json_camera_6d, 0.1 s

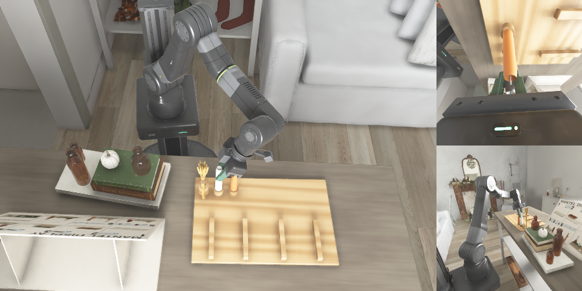R 5 87 1266, -45 55 70, 8 81 -58, 18. Base. Camera 1204, 2 -58 -81
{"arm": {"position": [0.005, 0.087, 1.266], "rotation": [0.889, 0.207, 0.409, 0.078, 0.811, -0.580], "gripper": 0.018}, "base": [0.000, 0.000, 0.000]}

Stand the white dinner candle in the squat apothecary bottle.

{"arm": {"position": [0.005, 0.082, 1.260], "rotation": [0.890, 0.206, 0.408, 0.078, 0.810, -0.581], "gripper": 0.010}, "base": [0.000, 0.000, 0.000]}
